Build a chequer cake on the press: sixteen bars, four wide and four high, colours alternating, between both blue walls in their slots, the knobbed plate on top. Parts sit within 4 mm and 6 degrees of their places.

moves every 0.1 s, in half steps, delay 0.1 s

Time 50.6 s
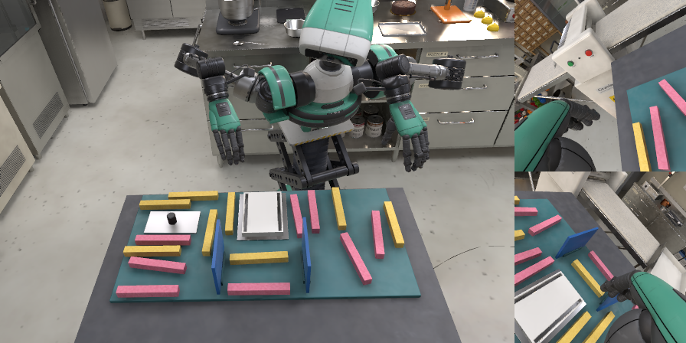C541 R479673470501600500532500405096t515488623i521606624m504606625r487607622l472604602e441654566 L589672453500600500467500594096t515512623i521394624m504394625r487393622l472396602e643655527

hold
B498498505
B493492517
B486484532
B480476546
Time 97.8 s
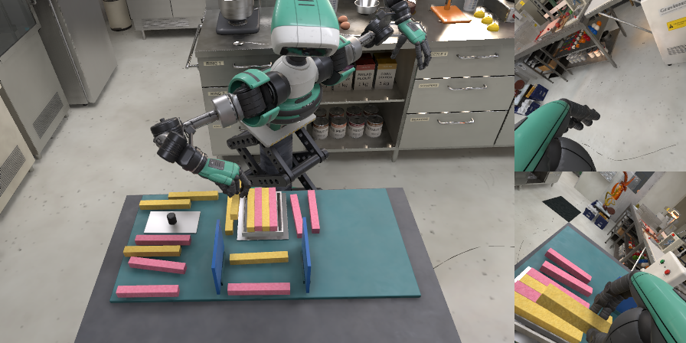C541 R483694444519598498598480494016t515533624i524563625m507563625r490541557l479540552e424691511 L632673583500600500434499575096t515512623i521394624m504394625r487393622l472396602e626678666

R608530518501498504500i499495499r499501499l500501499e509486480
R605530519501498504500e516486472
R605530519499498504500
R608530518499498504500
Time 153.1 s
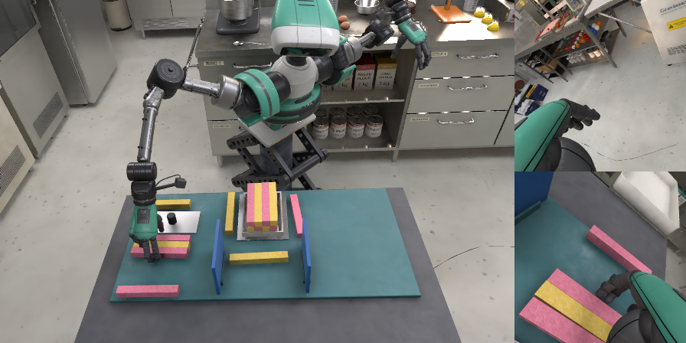C541 R423725426500600509495509401079t514500625i524593626m507593626r490540566l479539559e427647526 L632672583500600500434499575096t515512623i521394624m504394625r487393622l472396602e626679666

R509504505480500502500
R503500503494500500500
hold
hold
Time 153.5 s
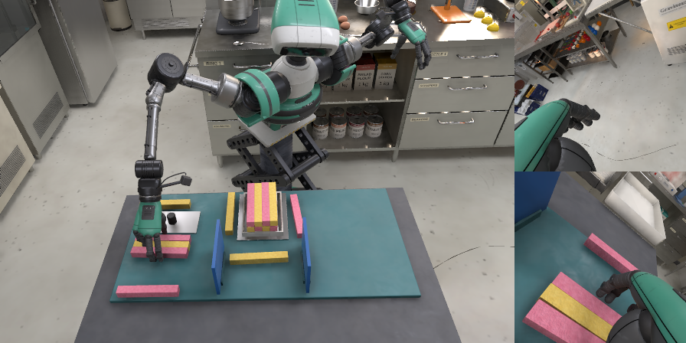C541 R424725427500600500495500400079t514500625i524593626m507593626r490540566l479539559e427646529 L632672583499600500434499575096t515512623i521394624m504394625r487393622l472396602e626679666

R500502500t501502500i499498500m500497500
Rt501508500i499493500m500492500
Rt500511500i500489500m500488500
R500500500t500511500i500489500m500488500
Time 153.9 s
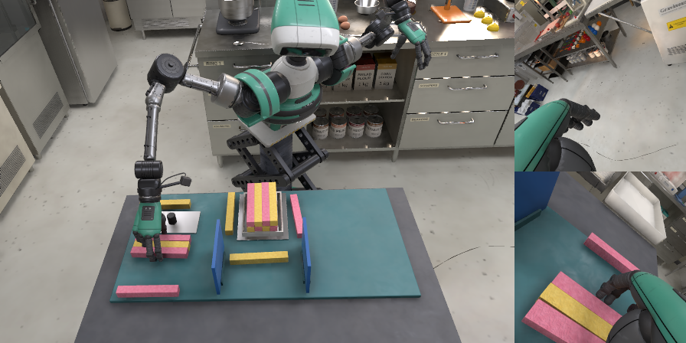C541 R424726427500600500495500400066t515506625i523587626m507586626r490540566l479539559e427646529 L632672583500600500434500575096t515512623i521394624m504394625r487393622l472396602e626679666

Rt500498500i500491500m500495500
Rt500502500i500501500m500500499
Rt500508500i500501500m500499499r500500498l500500498
Rt501514500i500500499m500498499r500500497l501500497
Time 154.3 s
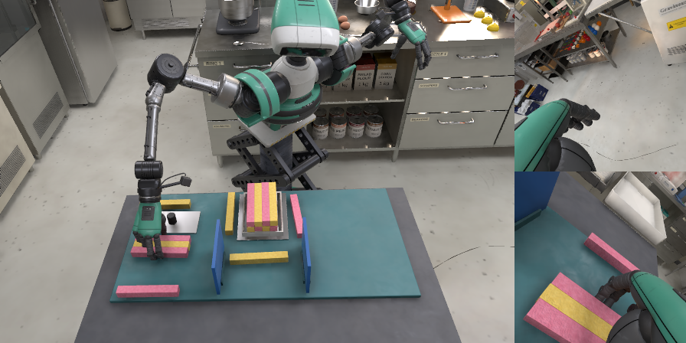C541 R424726427500600500495500400063t515505625i524583626m507583625r490540566l479539559e427646529 L632672583500600500434500575096t515512623i521394624m504394625r487393622l472396602e626679666

Rt501511500i499497500m499495500
Rt500510499i499493499m499492499r500500497l501501497
Rt500509499i499492500m500491499r500500497
R500498500t500510499l500500498
R500484500t500511499i500494500m500492499r500500497l500500498
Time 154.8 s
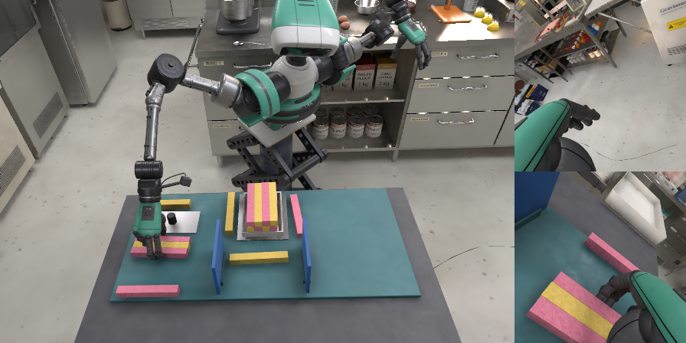C541 R424726427500600500495500400057t515510624i523582625m506582625r490540562l479540555e427646529 L632672583500600500434500575096t515512623i521394624m504394625r487393622l472396602e626679666

R504466499m500493499l500500498
R515444494m500494499r500501497l500501498
R527430488l500501498
R540422482r500501498e518472498
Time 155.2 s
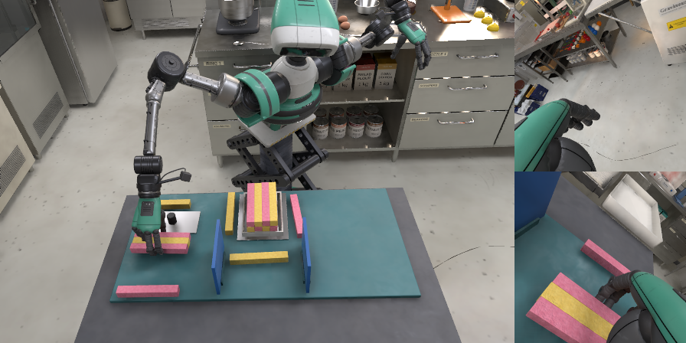C541 R426717426500600500495500400055t515511624i523581625m507580625r490541558l479541553e428643530 L631672583500600500434500575096t515512623i521394624m504394625r487393622l472396602e626679666

R552418478500498500500r499501498l500501499e520470490
R560420474l500501499e513484486
R562424473500498500500r499501499e500508481
R568438468r500502499e498516470
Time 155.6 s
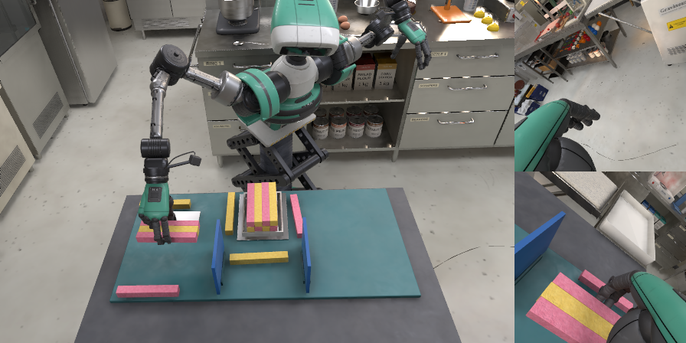C541 R438700421499600500496500400055t515511624i523581625m507580625r490542556l478542551e431640527 L632672583500600500434500575096t515512623i521394624m504394625r487393622l472396602e626679666

R576454465501498498500e512502460
R586476460r500501500
R593492458500498500500
R595500459500496500500
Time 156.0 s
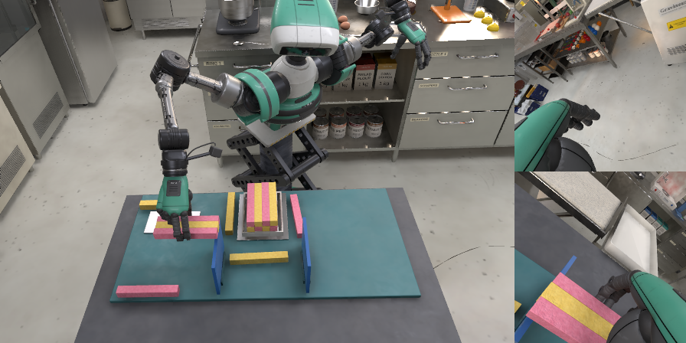C541 R455692412500600501497501400055t515511624i523581625m507580625r490543556l478542551e435640517 L632672583500600500434500575096t515512623i521394624m504394625r487393622l472396602e626679666

R593502458
R593500458e543494443
R593500458498498499500e551492444
R593500458498496499500e555496445
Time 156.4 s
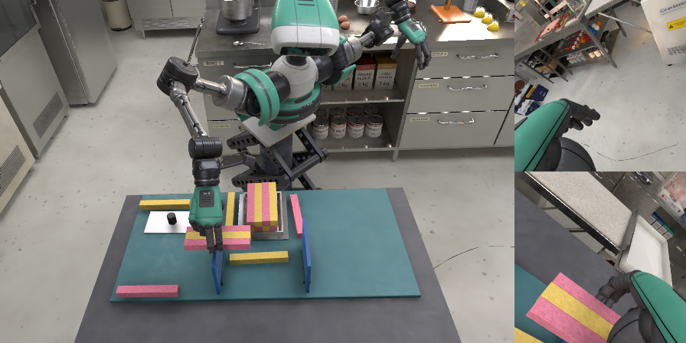C541 R476692403500600501499501400055t515511624i523581625m507580625r490543556l478542551e445639504 L631672583500600500434500575096t515512623i521394624m504394625r487393622l472396602e626678666

R588508460e556500447
R565538470e541506459
R537574483e525512471
R517592493e512516477
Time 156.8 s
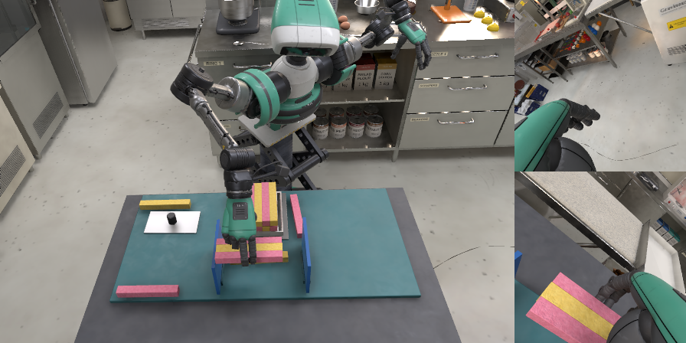C541 R493698396500600501501501400055t515511624i523581625m507580625r490543556l478542551e454640495 L632673583499600500434499575096t515512623i521394624m504394625r487393622l472396602e626679666

R510594497e509518480
R504576499e508514484
R502556501e506510487
R502526501e502504494
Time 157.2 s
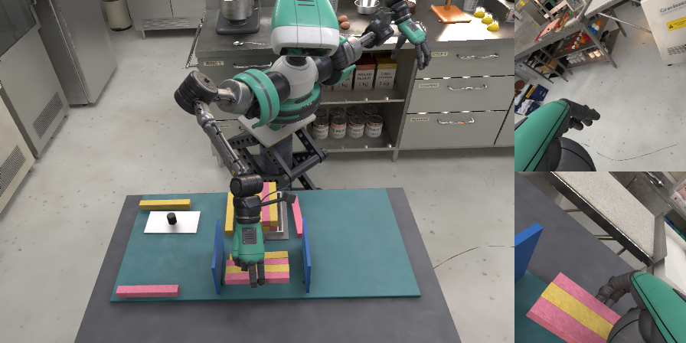C541 R494717395500600501501501400055t515511624i523581625m507580625r490543556l478542551e456643491 L632672583500600500434499575096t515512623i521394624m504394625r487393622l472396602e626679666

R499508502501500498500e501502498
hold
hold
hold
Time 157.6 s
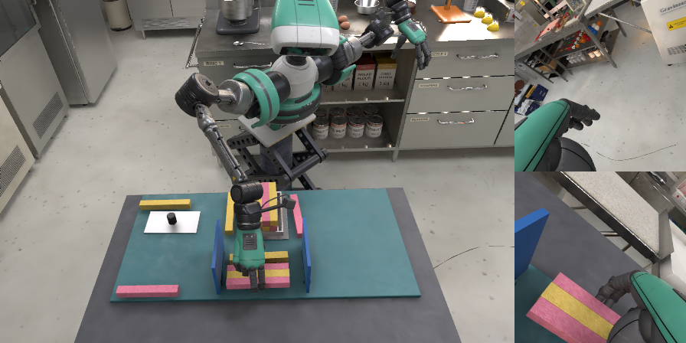C541 R495719395501600501501501400055t515511624i523581625m507580625r490543556l478542551e456644491 L632672583500600500434499575096t515512623i521394624m504394625r487393622l472396602e626679666

hold
hold
R499498502
hold
hold
Rt499511500
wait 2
Rt501511499
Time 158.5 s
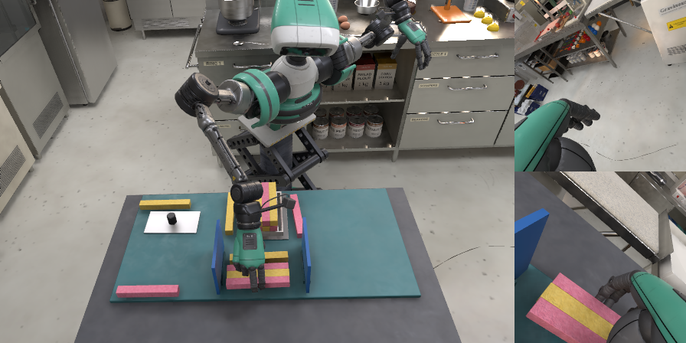C541 R495719395501600501501501400055t514511625i523580625m507580625r490543556l478542551e456643491 L632672583500600500434500575096t515512623i521394624m504394625r487393622l472396602e626679666

hold
hold
hold
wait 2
R503502499497496501500
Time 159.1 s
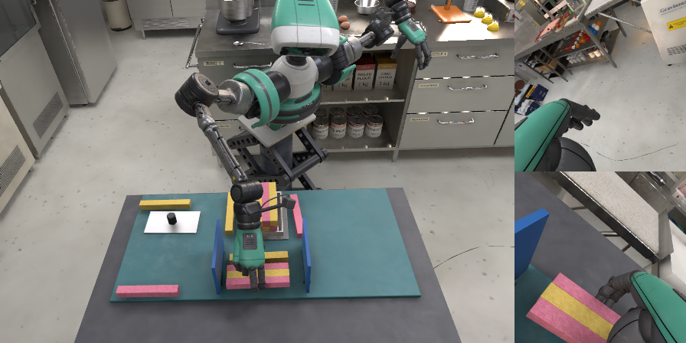C541 R495719395501600501501501400055t515511624i523581625m507580625r490543556l478542551e456643491 L632672583500600500434499575096t515512623i521394624m504394625r487393622l472396602e626679666

R505506498496492501500
R504514499496494501500
R500522500
R500526500
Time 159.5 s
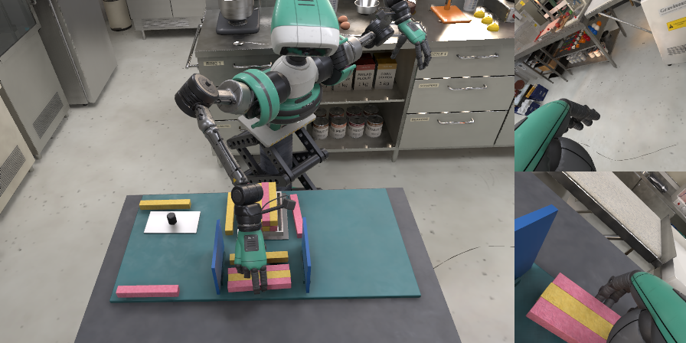C541 R495722395500600499505499400055t515511624i523581625m507580625r490543556l478542551e456644490 L632672583500600500434500575096t515512623i521394624m504394625r487393622l472396602e626679666

R500522500
R500512500
hold
hold
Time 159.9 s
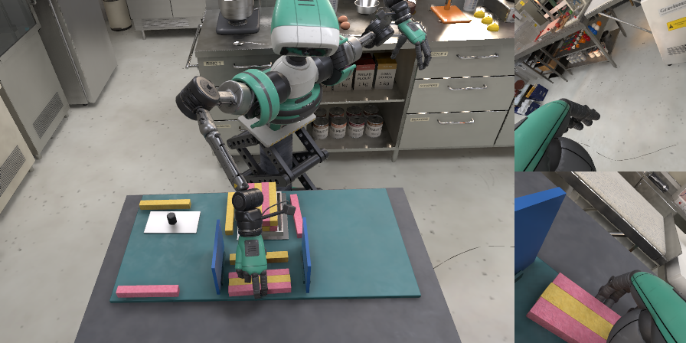C541 R495726395500600499505499400055t515511624i523581625m507580625r490543556l478542551e457645489 L632672583500600500434500575096t515512623i521394624m504394625r487393622l472396602e626679666

hold
Rt501510500i500496500
R499498497t500504500i500498500m500497500
Rt500499500i500501500m500501500
hold
R500498500504504501500t500499500i500502500m500502500
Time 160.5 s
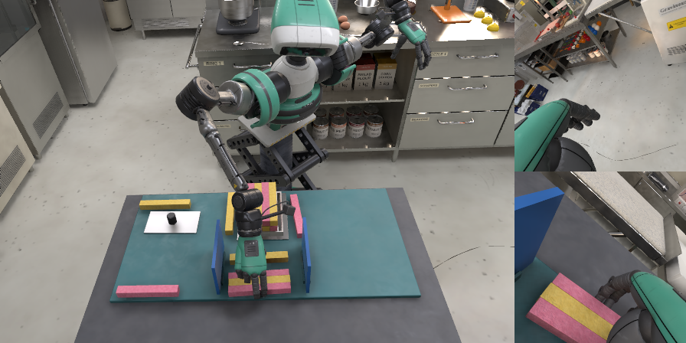C541 R495725394500600499505499400057t515509625i524581626m507581626r490543556l478542551e456645489 L632672583500600500434499575096t515512623i521394624m504394625r487393622l472396602e626679666

R497496501508506503500t500499500i500502500m500502500
R494492500515504501500t500497500i500504500m500504500
R489490501521502501500t500491500i500510500m500511500r500498503l501498502
R491492508523500500500t500486500i500514500m500515500r500499503l500499503
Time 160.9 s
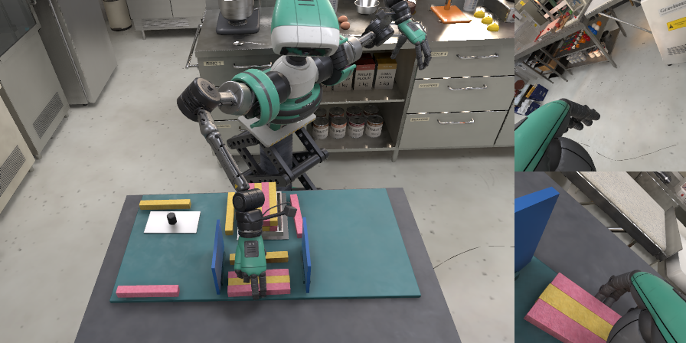C541 R494725394499600505502505400063t515507625i524584626m507584626r490543556l478542551e457647488 L632673583499600500434500575096t515512623i521394624m504394625r487393622l472396602e626679666

R494494517523500500500t500484499i500515500m500517500r500498507l501498506
R498494531i500508500r500500505l500499503
R499496546t501496499i500506499r500499503
R500498551502498501500r500500502l500499503e478476528
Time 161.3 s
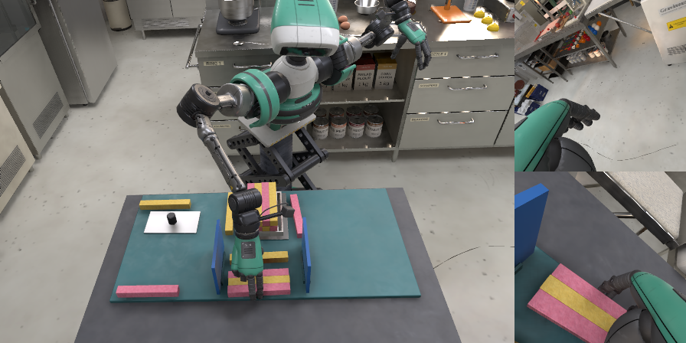C541 R493723400499598519501519402096t515490624i524602626m507603626r490541563l478540556e454648489 L632673583499600500434499575096t515512623i521394624m504394625r487393622l472396602e626679666

R500500544500498500500i500503499r500500502l501499503
R501504522489500501500r500500502
R505510504480500502500r500500502l500500502
R509512499475500500500i500499500
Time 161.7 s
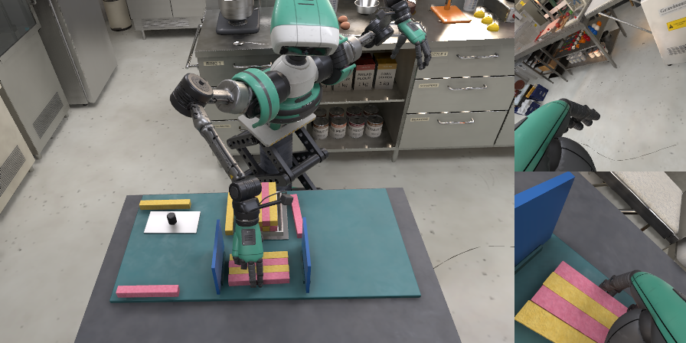C541 R493724407499599514502514401096t515490624i524605625m507604626r490541565l479539559e452643493 L632672583500600500434500575096t515512623i521394624m504394625r487393622l472396602e626678666

R509510503475500500500r500499501
R507504504484500499500
R503500503
hold
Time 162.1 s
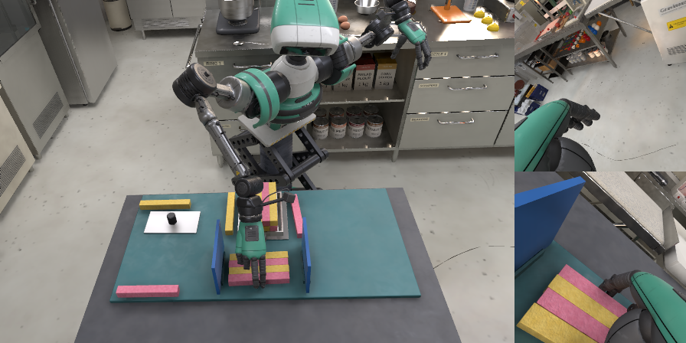C541 R495726407499600499502499400096t515490624i524604625m507604626r490540566l478539560e455638496 L632673583499600500434500575096t515512623i521394624m504394625r487393622l472396602e626678666

hold
hold
hold
R500500500t500508501i500492501m500495500
R500502500t500514501i500486501m500490500
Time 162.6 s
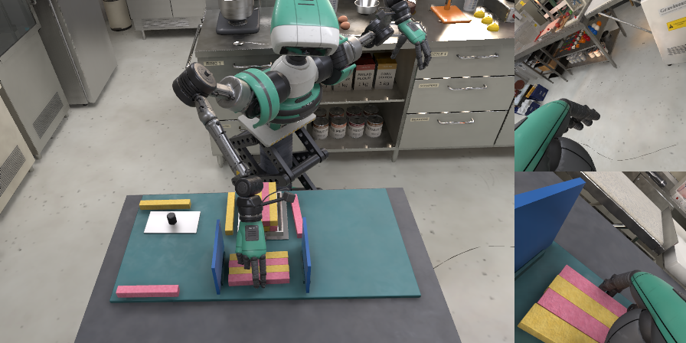C541 R495726406499600499502499400096t515490624i524603625m507604626r490540566l478539560e455638495 L632672583500600500434500575096t515512623i521394624m504394625r487393622l472396602e626678666

Rt500514501i500487501m500489500
Rt499503500i500502500m500489500
Rt500503501i499499501m499501500l501500499
Rt500508502i499497501m499501500r500500497l501500497
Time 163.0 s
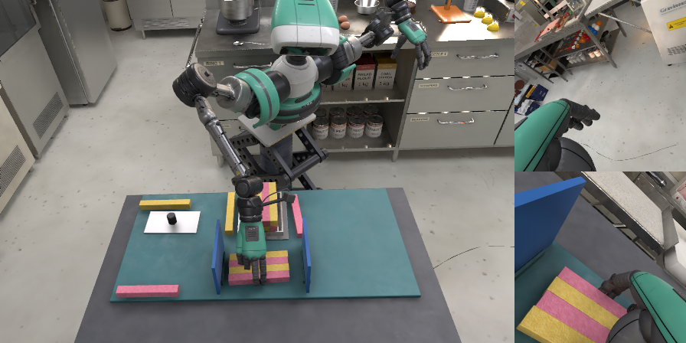C541 R495726406499600499502499400083t515497624i524596626m507595626r490540566l478539560e455638495 L632672583500600500434500575096t515512623i521394624m504394625r487393622l472396602e626678666

Rt501512502i499493501m500499500
Ri500495500m500497500r500500497
Rt500510501i500494500m500496500r500500497l501501497
Rm500496500r500500497
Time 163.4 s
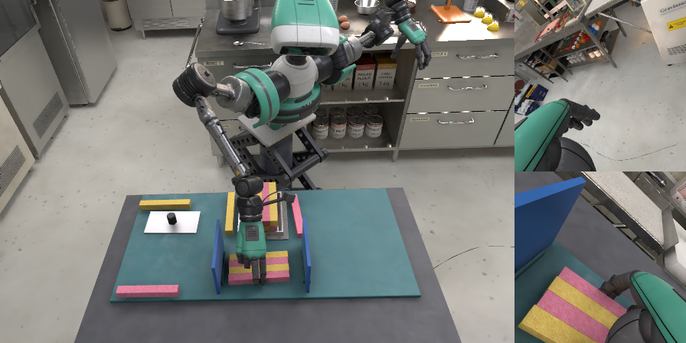C541 R495726407499600500502500400080t515500625i523595626m506596626r490540563l479539557e455638495 L632672583500600500434500575096t515512623i521394624m504394625r487393622l472396602e626678666

Rt500509500m500496500r500500497
Rt500510500i500495501r500500497l500500498
Ri500494501m500496500l500500498
R500498500t500510500i500493500m500495500r500501497l500500498
R499484502t501510500l500501498
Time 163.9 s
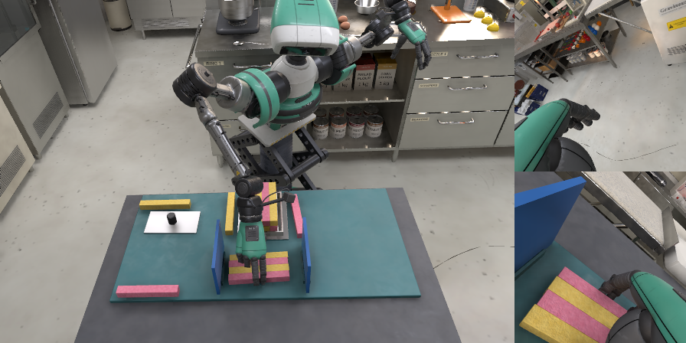C541 R495726406499600500502500400077t515502625i524594626m506594625r490540559l479540553e455638495 L632672583500600500434500575096t515512623i521394624m504394625r487393622l472396602e626678666

R499468504500496500500
R501450515500486500500r500501499l500501499e478490528
R502440526500476500500r499501499l500501499e466494537
R503438535500470500500r499501499
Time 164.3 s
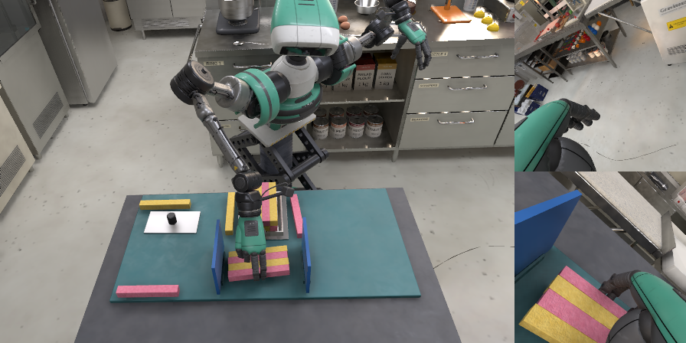C541 R495719409499600499509499400077t516502625i524593625m506594626r490541557l479541552e450637501 L632673583499600500434499575096t515512623i521394624m504394625r487393622l472396602e626679666

R503446539500466500500r499502499
R503456541502464501500
R503466541502462501500
R503480541502462501500
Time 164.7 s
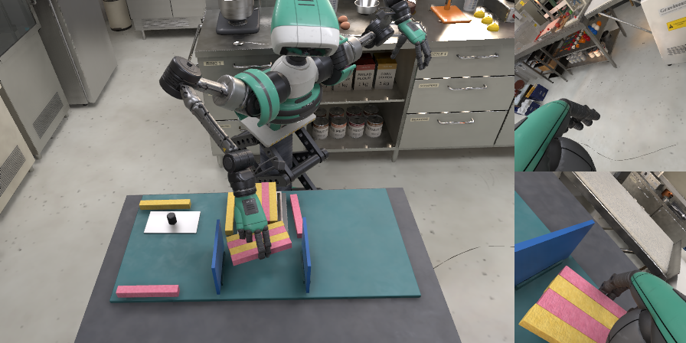C541 R495709416499600499530499405077t516501625i524593625m506594626r490543556l478542551e442639507 L632672583499600500434499575096t515512623i521394624m504394625r487393622l472396602e626679666

R503490541503464499500
R503492541503464499500
R503492541500462500500
R503492541500464500500
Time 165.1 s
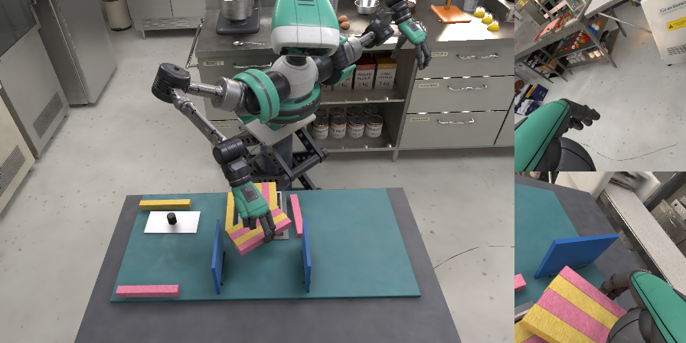C541 R496706426500600499558500418077t516501625i524593625m506594626r489543556l478542551e431648514 L632672583499600500434499575096t515512623i521394624m504394625r487393622l472396602e626679666

R505492542502464501500
R503492539502464501500
R502492539502464501500
R501492540502464501500
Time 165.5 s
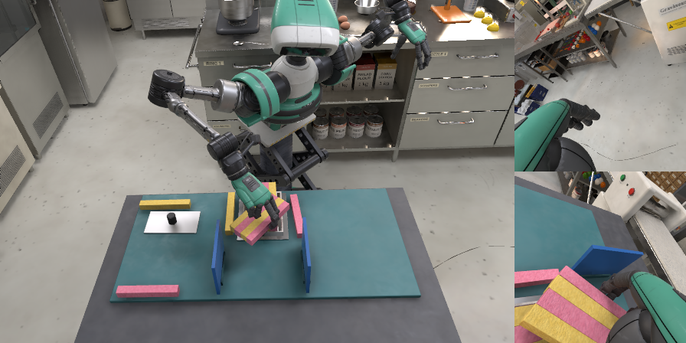C541 R496704434500600499578500437077t516501625i524593625m506594626r489543556l478542551e427653516 L632672583499600500434499575096t515512623i521394624m504394625r487393622l472396602e626679666

R503492541502464501500
R503494541500464500500i499494501
R503494541500464500500
R501492540502464501500
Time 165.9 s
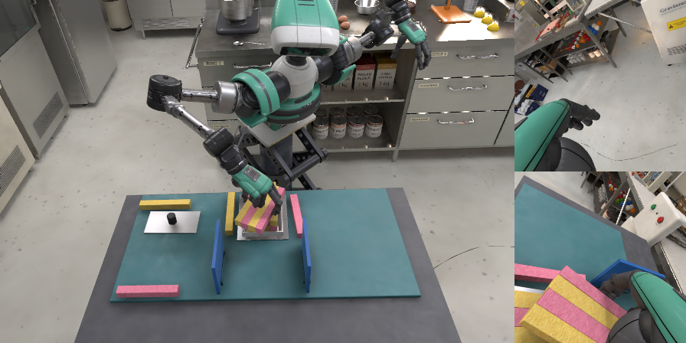C541 R497703442499600499590500457077t516501625i524593625m506594626r489543556l478542551e425657518 L632672583499600500434499575096t515512623i521394624m504394625r487393622l472396602e626679666

R501494540502464501500
R502498539502464501500
R502502537502466501500
R502508530502474501500
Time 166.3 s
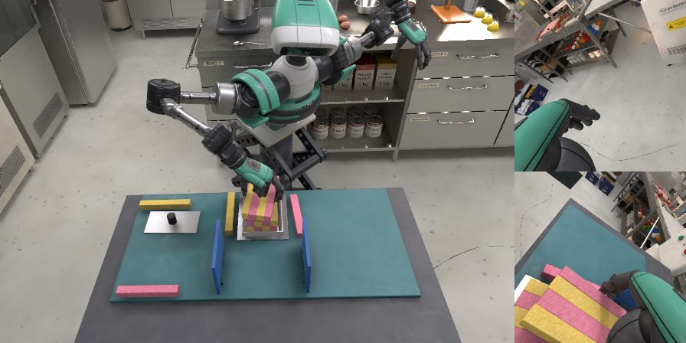C541 R497702451499600499599501483077t516501625i523593625m506594626r489543556l478542551e423660518 L632672583499600500434499575096t515512623i521394624m504394625r487393622l472396602e626679666

R501512522502482501500
R501510511
R501504503501498498500
R500498500
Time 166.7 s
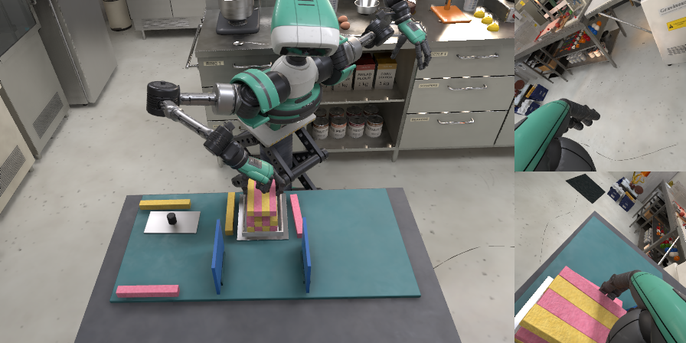C541 R498705456499600500600501498077t516501625i523593625m506594626r489543556l478542551e423662518 L632672583499600500434499575096t515512623i521394624m504394625r487393622l472396602e626679666

R500498500500500500500i500493501m499496500
R500498500
hold
Rm500496500
